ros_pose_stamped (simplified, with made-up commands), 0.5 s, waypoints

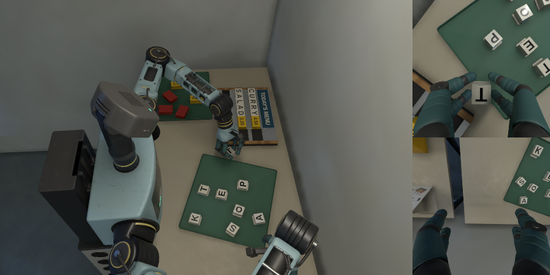R 427 -262 302, 0 0 -100, 0 100 0, 112, tips 19 -66 131, 19 66 131, -19 66 131, -19 -66 131. L 390 240 80, 20 -32 -93, -85 -53 0, 18, tips 19 19 130, 19 -15 129, -19 -23 131, -19 24 131. Base. Camera 225 -491 1162, 5 60 -80, 100 -8 0
right_pose: {position: {x: 0.4266, y: -0.2619, z: 0.3020}, orientation: {x: 0.000, y: -1.000, z: 0.000, w: 0.001}}
right_gripper: {position: 0.1117}
right_thumb: {thumb_x: 0.0186, thumb_y: -0.0659, thumb_z: 0.1311}
right_index: {index_x: 0.0186, index_y: 0.0658, index_z: 0.1312}
right_middle: {middle_x: -0.0186, middle_y: 0.0657, middle_z: 0.1312}
right_ring: {ring_x: -0.0186, ring_y: -0.0657, ring_z: 0.1312}
left_pose: {position: {x: 0.3896, y: 0.2399, z: 0.0802}, orientation: {x: 0.860, y: -0.473, z: 0.166, w: 0.093}}
left_gripper: {position: 0.0180}
left_thumb: {thumb_x: 0.0186, thumb_y: 0.0188, thumb_z: 0.1298}
left_index: {index_x: 0.0186, index_y: -0.0155, index_z: 0.1289}
left_middle: {middle_x: -0.0186, middle_y: -0.0235, middle_z: 0.1309}
left_ring: {ring_x: -0.0186, ring_y: 0.0241, ring_z: 0.1308}
base: {forward: 0.0000, left: 0.0000, turn_left: 0.000}

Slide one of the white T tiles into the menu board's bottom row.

right_pose: {position: {x: 0.4268, y: -0.2618, z: 0.3019}, orientation: {x: 0.000, y: -1.000, z: 0.001, w: 0.001}}
right_thumb: {thumb_x: 0.0186, thumb_y: -0.0658, thumb_z: 0.1312}
right_index: {index_x: 0.0186, index_y: 0.0657, index_z: 0.1312}
left_pose: {position: {x: 0.3878, y: 0.2923, z: 0.0806}, orientation: {x: 0.616, y: -0.764, z: 0.119, w: 0.151}}
left_gripper: {position: 0.0181}
left_thumb: {thumb_x: 0.0186, thumb_y: 0.0195, thumb_z: 0.1298}
left_index: {index_x: 0.0186, index_y: -0.0153, index_z: 0.1288}
left_middle: {middle_x: -0.0186, middle_y: -0.0144, middle_z: 0.1284}
left_ring: {ring_x: -0.0186, ring_y: 0.0150, ring_z: 0.1287}
